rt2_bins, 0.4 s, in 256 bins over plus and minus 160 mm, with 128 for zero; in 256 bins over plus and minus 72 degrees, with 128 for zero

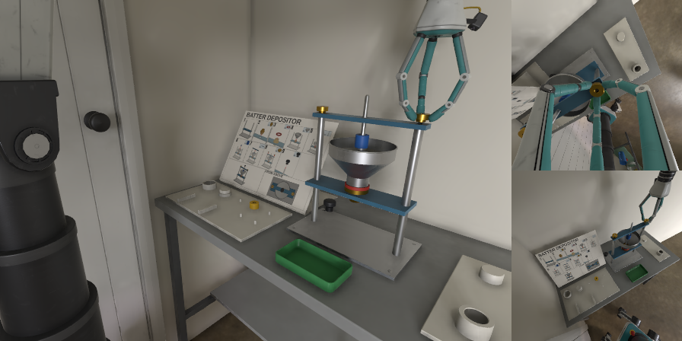R 440 -556 324, 0 0 -100, -100 -5 0, 23, tips 0 -17 198, 16 9 199, -16 10 198. Base. Camera -224 -468 402, 88 36 -32, 38 -93 0

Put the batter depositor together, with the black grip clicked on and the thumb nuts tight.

0 128 128 128 128 128 99 242 128 128 128 128 128 128 128 128 128 128 128 128
